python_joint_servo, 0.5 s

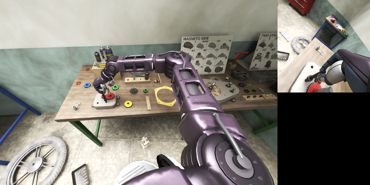R joints 90 36 -98 90 96 -44 -9, 548 -33 132, 0 3 -100, 49 87 2, 0, tips 12 29 104, 13 47 106, 6 38 53, -8 36 47, -18 36 43. Torso joints 658. Base. Head -29 49. Camera 120 -39 556, 58 -31 -75, -48 -88 0
arm.servo_j([1.566, 0.625, -1.705, 1.573, 1.678, -0.774, -0.155])
arm.gripper.move(0.000)
arm.move_thumb(0.012, 0.029, 0.104)
arm.move_index(0.013, 0.047, 0.106)
arm.move_middle(0.006, 0.038, 0.053)
arm.move_ring(-0.008, 0.036, 0.047)
arm.move_little(-0.018, 0.036, 0.043)
torso.move(0.658)
base.move(0.000, 0.000, 0.000)
head.move(-0.498, 0.849)

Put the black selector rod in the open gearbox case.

arm.servo_j([1.552, 0.624, -1.713, 1.575, 1.655, -0.757, -0.149])
arm.move_thumb(0.015, 0.044, 0.100)
arm.move_index(0.016, 0.032, 0.100)
